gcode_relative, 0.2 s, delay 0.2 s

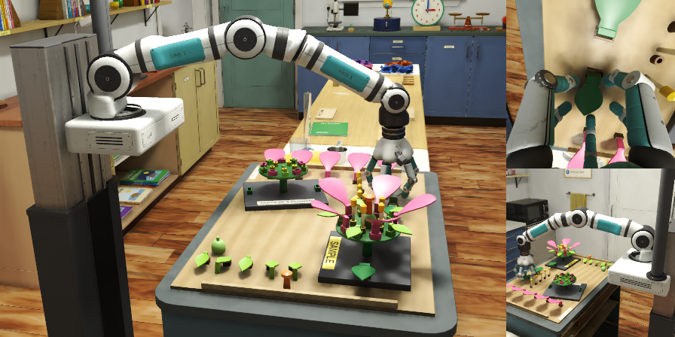R 775 145 47, 3 4 -100, -75 66 0, 67, tips 0 -41 147, 40 -13 146, 24 34 146, -24 34 146, -40 -13 146. Base. Camera 778 -1384 634, -23 91 -33, 97 24 -3

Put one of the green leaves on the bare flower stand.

G91 G1 X0.3 Y-0.4 Z-0.1 A-0.5 B0.0 C0.0 S64.2
M100 (thumb) 0.0 3.0 -0.1
M100 (index) -3.3 1.2 -0.1
M100 (middle) -2.1 -2.3 -0.1
M100 (ring) 2.1 -2.4 -0.1
M100 (little) 3.3 1.2 -0.1
